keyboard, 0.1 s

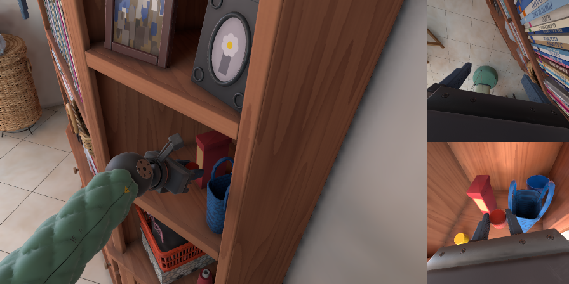R -10 560 563, 55 52 65, 77 -2 -64, 35. L -642 413 1099, 0 100 0, 96 0 -27, 110. Camera 754, 5 64 77, 100 -7 0

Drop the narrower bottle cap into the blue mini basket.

R> d14 r12 s5 e4 l1 x6 L> a1
